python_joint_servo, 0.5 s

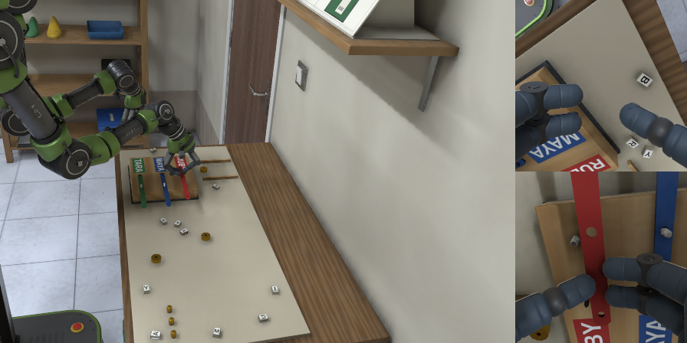R joints -41 19 79 -27 -68 -135, 536 108 86, 0 0 -100, -100 1 0, 6, tips 0 -13 129, 12 10 131, -12 10 131. L joints 18 -11 124 -21 -78 -147, 413 364 137, 3 -1 -100, 61 79 1, 26, tips 0 22 129, 12 -21 131, -12 -21 131. Torso joints 758. Base. Camera 315 -1307 957, 28 81 -51, 96 -27 10
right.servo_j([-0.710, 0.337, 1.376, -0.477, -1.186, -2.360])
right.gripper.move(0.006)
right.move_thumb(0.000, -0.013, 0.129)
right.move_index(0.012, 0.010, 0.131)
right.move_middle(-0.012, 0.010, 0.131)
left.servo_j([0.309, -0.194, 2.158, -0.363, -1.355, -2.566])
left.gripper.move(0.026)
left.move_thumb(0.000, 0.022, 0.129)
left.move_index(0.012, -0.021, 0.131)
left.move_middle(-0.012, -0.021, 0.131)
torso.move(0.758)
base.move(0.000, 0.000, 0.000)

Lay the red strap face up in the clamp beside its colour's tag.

right.servo_j([-0.708, 0.398, 1.250, -0.489, -1.128, -2.329])
right.gripper.move(0.000)
right.move_thumb(0.000, -0.005, 0.124)
right.move_index(0.012, 0.005, 0.127)
right.move_middle(-0.012, 0.005, 0.128)
left.move_thumb(0.000, 0.023, 0.129)
